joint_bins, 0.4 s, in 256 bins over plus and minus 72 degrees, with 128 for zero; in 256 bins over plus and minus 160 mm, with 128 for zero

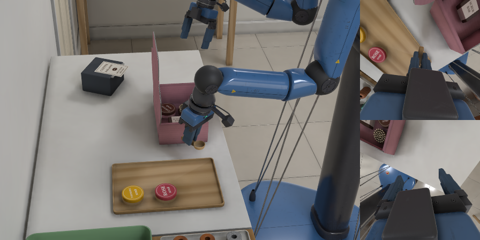R joints 21 -12 123 18 -99 -53, 396 -267 157, 29 21 -93, 59 -81 0, 94. L joints 6 1 101 11 -93 -52, 475 214 100, 17 -18 -97, -73 -68 -1, 11. Torso joints 785. Base. Camera 665 1464 1072, -10 -81 -58, -99 12 2

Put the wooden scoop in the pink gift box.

128 128 128 128 128 128 255 102 130 130 112 132 203 0 128 128 128 128
